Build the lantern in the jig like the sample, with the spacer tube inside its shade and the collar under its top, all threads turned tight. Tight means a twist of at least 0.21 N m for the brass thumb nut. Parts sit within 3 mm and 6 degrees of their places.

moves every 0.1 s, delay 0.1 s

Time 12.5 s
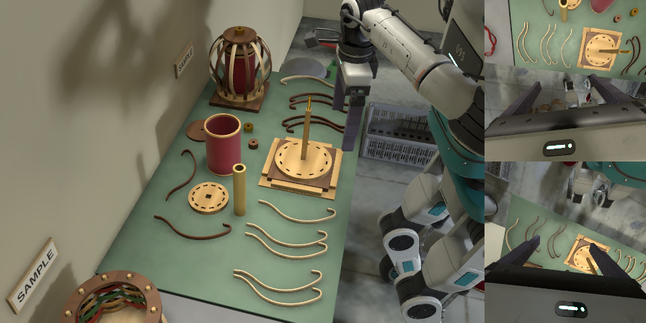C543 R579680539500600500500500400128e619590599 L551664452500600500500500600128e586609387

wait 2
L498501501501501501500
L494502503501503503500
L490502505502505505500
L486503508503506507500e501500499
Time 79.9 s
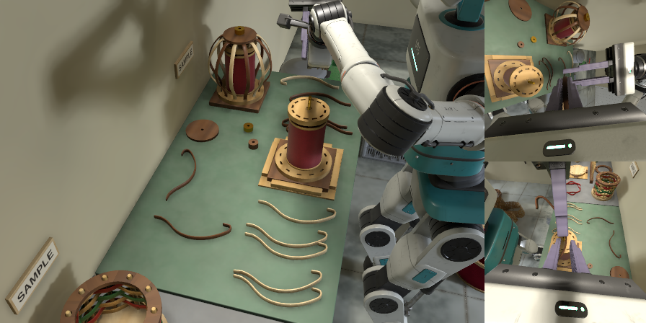C543 R541657519491571430403511524024e598626619 L542655512504571571509429570011e554611391

R508494537504510493500 L500497494496494496500
R512509542507515488500 L499494489492488493500
R514524542509520484500 L500492483487483489500
R515533542511523482497 L500490479483478485500e514468512
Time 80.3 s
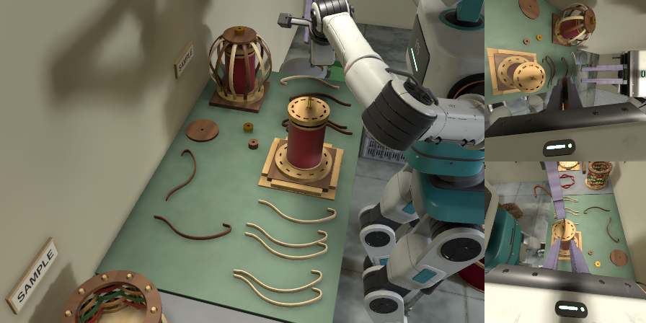C543 R546661536488578439414523546024e609628623 L541653508501578562489438578011e557605392

R515535542511523482500 L500488475480472483500e517464517
R516534542511523482500 L501488472479468484500e519465520
R516534542511524483500 L502489471479466487500e519467522
R515534542512525486500 L504491472479464489500e520468524
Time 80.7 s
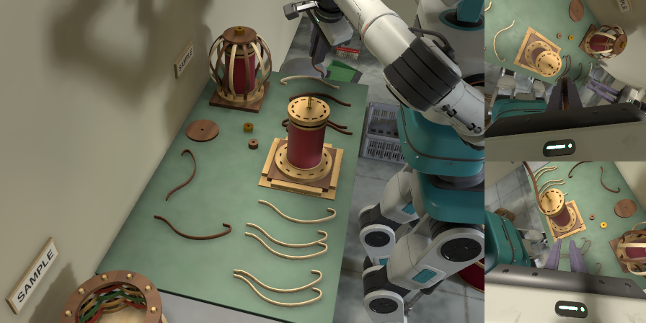C543 R552674552492588454440532573021e618632626 L542648497499592539447466578011e565590400

R515533542512526488500 L505493472479462490500e520471525
R515533542512527490500 L506496471482461492500e520477520
R515533542512527491500 L506500469485460494500e516485510
R515534540512527491500 L506505468488461496500e508494501
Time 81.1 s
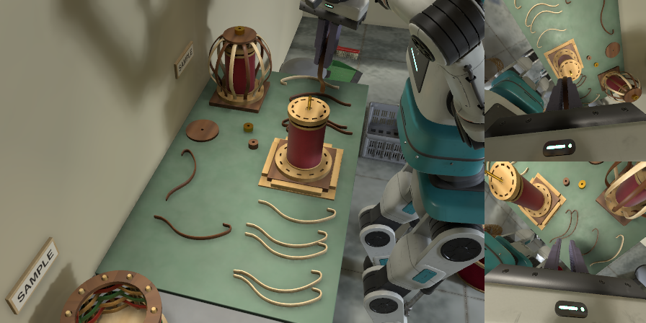C543 R559689571493596473479525595021e628638627 L544646485498600510408494540011e573580408

R513537537512526492500 L506511471490464498500e500502495
R511542531511524493500 L506523478493471499500e498504494
R509546524509521495500 L505538486496479499500e495506494
R506548516508517497500 L505547491499485499500e487513492
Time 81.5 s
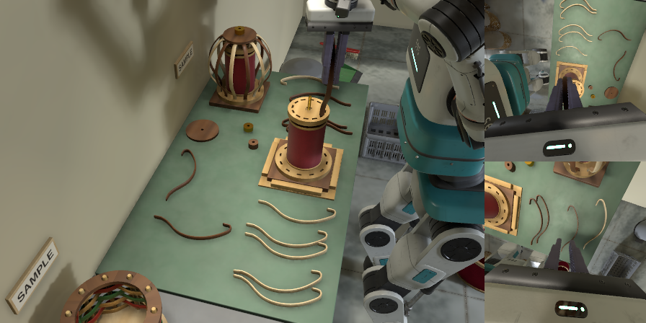C543 R565709587498600492523508597021e633642627 L547656473500600495401500489011e572581406

R503548509506513498500 L504550493500489500500e484514492
R501540504505509499500 L503551494500492500500e486511496
R501528502503506499500 L503551494500495500500e487510501
R501516501501503500500 L503549495e487510503
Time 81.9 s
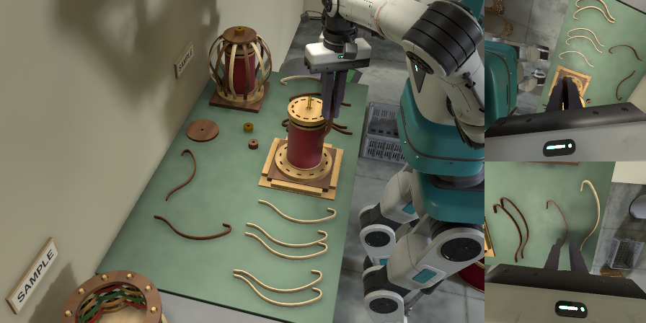C543 R566725589500600499537501593021e629643627 L548676470501600495403500476011e566587405

L502547495e486510505
L501538496e487509505
L501525497e491506504
L501514498e496503502
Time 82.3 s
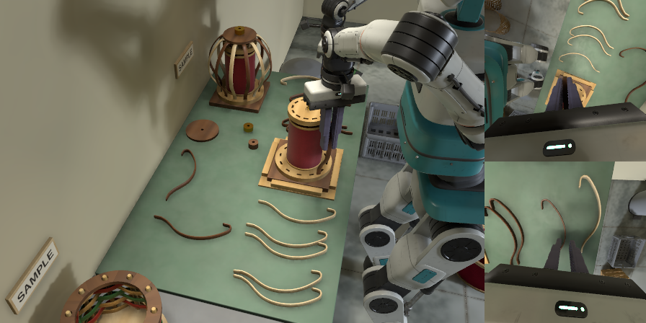C543 R566728590500600500538500592021e629643627 L549694468501600495403500476011e560591407

R500500500
hold
hold
hold
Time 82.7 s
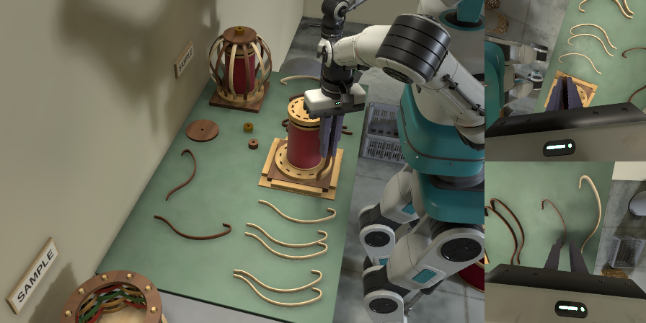C543 R566728590500600500538500592021e629643627 L549697468501600495403500476011e560591407

hold
R500510500 L497501508
R500519499 L495502516
R500521499 L494503519
R500518500 L495503518
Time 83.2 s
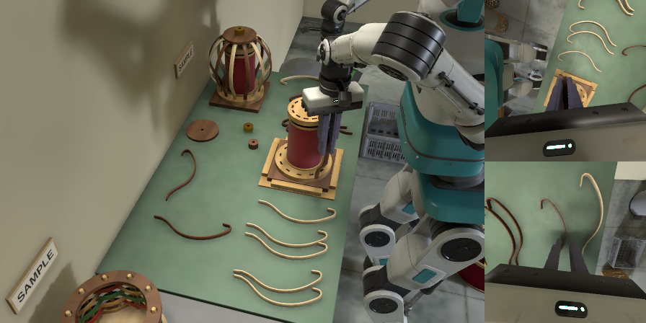C543 R566733590500600500538500592021e626643627 L548697472501600495403500476011e557592413

R500515500 L496504514
R500511500 L497504510
R500506500 L498505505
L499506501
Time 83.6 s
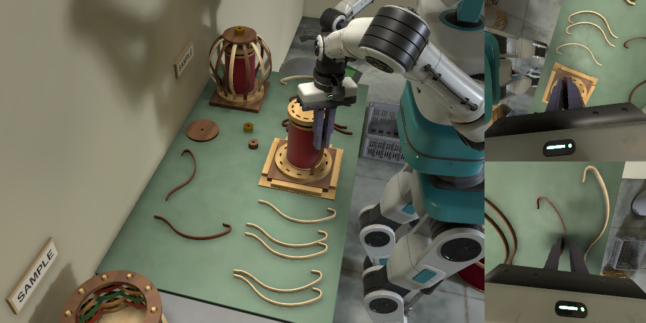C543 R566739590500600500538500592021e625644627 L546699478501600495403500476011e555593418

L500508500
L501509500
L500508500
L500507500
